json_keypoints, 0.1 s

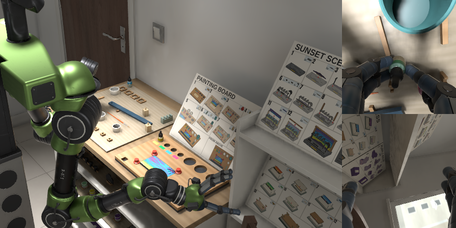R 397 -548 1040, 68 -69 24, -17 17 97, 126, tips 0 -75 146, 12 74 147, -12 74 147. L 493 466 859, -1 -5 -100, 31 95 -5, 17, tips 0 17 146, 12 -17 147, -12 -16 147. Base. Camera -434 -1250 1952, 55 66 -51, 77 -64 1
{"right": {"points": [316.1, -464.9, 1011.2, 409.8, -561.0, 969.5, 384.9, -535.6, 1111.2], "thumb": [0.0, -74.9, 145.6], "index": [11.5, 73.7, 146.7], "middle": [-11.5, 73.7, 146.7]}, "left": {"points": [494.2, 472.2, 978.8, 498.2, 483.4, 858.0, 486.8, 448.7, 859.9], "thumb": [0.0, 16.8, 145.7], "index": [11.5, -17.3, 147.0], "middle": [-11.5, -16.5, 146.7]}, "base": [0.0, 0.0, 0.000]}

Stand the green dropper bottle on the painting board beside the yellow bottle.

{"right": {"points": [316.0, -465.0, 1011.2, 409.7, -561.0, 969.6, 384.8, -535.6, 1111.3], "thumb": [0.0, -74.8, 145.6], "index": [11.5, 73.6, 146.8], "middle": [-11.5, 73.6, 146.8]}, "left": {"points": [494.2, 471.8, 984.3, 495.9, 475.9, 863.9, 489.1, 455.4, 865.1], "thumb": [0.0, 7.4, 142.3], "index": [11.5, -9.1, 144.5], "middle": [-11.5, -11.7, 145.1]}, "base": [0.0, -0.1, 0.000]}
